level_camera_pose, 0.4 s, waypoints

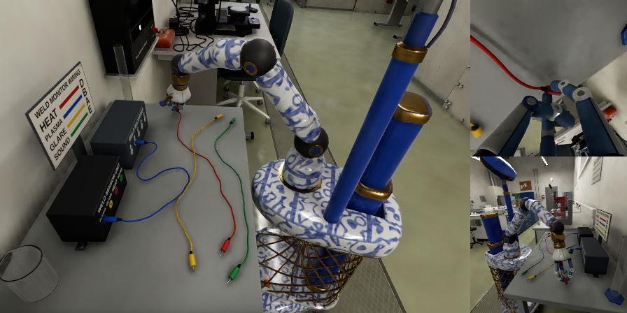R -202 613 1007, -17 91 37, -41 -41 81, 20, tips 0 28 103, 13 4 148, -11 4 148. Base. Camera 650, 5 65 76, 100 -7 0
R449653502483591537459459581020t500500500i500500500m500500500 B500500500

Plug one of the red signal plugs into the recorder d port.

R450651500481591536454459579005i489497496m510498496
